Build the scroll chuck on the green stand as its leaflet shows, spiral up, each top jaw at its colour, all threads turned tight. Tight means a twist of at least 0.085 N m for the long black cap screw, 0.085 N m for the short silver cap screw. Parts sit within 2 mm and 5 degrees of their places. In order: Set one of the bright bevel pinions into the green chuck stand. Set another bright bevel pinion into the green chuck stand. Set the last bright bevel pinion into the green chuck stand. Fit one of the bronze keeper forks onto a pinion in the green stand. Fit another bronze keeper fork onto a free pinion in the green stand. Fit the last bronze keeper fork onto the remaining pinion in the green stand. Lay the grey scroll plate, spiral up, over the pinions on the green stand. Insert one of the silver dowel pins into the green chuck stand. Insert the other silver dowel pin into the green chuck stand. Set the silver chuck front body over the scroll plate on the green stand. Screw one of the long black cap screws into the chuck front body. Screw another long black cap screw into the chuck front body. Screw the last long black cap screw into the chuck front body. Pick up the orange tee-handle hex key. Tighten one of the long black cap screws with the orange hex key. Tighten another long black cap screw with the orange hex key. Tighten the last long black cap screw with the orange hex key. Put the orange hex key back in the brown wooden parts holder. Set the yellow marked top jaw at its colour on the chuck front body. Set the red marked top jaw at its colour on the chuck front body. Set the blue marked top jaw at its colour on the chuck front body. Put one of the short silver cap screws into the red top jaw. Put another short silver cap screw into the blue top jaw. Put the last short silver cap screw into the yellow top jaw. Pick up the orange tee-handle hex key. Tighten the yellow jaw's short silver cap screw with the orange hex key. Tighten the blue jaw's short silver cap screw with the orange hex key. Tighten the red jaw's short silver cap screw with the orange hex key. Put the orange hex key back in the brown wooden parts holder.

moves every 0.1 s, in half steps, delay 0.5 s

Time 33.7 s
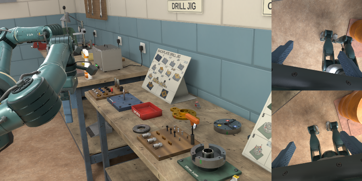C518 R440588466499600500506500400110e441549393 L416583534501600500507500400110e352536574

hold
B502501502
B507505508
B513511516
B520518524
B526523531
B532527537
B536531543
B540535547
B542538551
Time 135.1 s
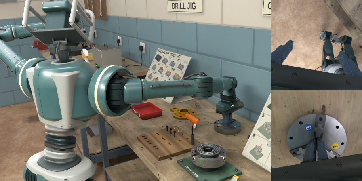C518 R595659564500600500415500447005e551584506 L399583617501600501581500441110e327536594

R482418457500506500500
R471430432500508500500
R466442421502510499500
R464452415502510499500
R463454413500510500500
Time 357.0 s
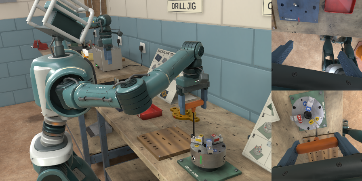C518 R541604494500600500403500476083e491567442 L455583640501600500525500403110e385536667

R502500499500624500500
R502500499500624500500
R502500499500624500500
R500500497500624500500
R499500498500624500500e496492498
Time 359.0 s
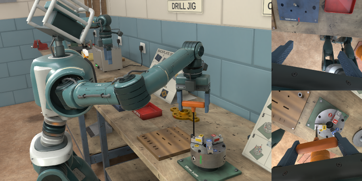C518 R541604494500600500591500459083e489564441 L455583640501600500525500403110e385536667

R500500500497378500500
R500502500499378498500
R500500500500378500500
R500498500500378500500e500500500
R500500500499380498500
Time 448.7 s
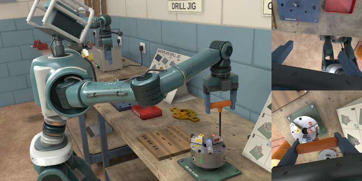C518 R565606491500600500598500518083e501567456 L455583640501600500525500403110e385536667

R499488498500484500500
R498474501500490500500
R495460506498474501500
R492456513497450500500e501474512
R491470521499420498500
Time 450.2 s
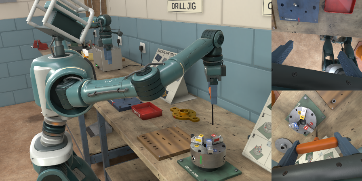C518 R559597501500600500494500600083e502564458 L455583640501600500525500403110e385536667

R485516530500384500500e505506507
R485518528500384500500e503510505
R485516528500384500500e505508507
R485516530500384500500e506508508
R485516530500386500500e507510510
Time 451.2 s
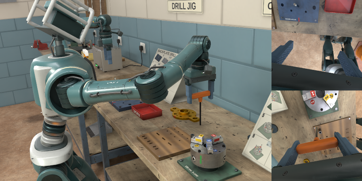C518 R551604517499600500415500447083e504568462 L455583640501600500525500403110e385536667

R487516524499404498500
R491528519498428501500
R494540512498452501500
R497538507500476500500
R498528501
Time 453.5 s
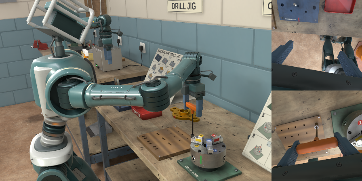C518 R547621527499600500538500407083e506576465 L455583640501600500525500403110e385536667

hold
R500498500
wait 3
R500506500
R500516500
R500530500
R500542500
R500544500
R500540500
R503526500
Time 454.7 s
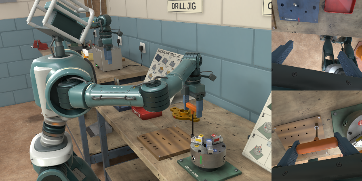C518 R547621527499600500538500408083e506576465 L455583640501600500525500403110e385536667

R502516499
R500508500
hold
hold
R502500499500500500517
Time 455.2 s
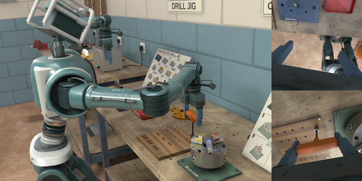C518 R547631527498600500538500408083e506581464 L455583640501600500525500403110e385536667

hold
hold
hold
hold
hold
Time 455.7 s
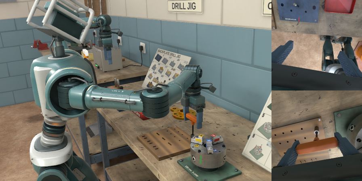C518 R547633527499600500538500408083e506581464 L455583640501600500525500403110e385536667

hold
hold
R498490501
R498476501
R500452500
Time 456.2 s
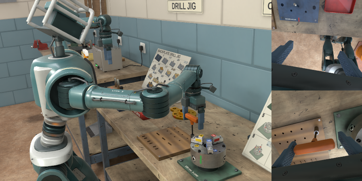C518 R547633526499600500538500408100e506581464 L455583640501600500525500403110e385536667

R500436500e501468502
R500434500e501464504 Le501498502
R498444501
R499464498
R500478500
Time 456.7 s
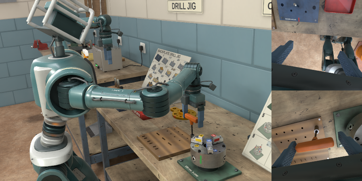C518 R547628526499600500538501407100e506579464 L455583640501600500525500403110e385536667

R500494500
hold
hold
hold
hold
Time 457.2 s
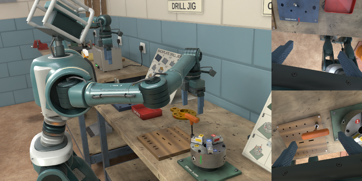C518 R547616526499600500538501407100e506573465 L455583640501600500525500403110e385536667

hold
hold
hold
hold
hold
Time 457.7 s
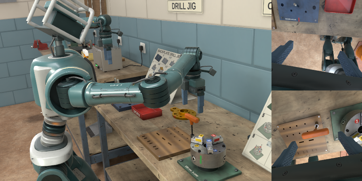C518 R547615527499600500538501407100e506573465 L455583640501600500525500403110e385536667

hold
hold
hold
hold
hold
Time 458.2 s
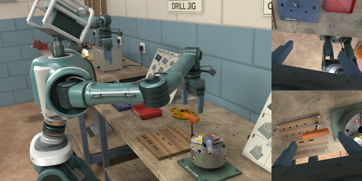C518 R547615527499600500538501407100e506573465 L455583640501600500525500403110e385536667

done
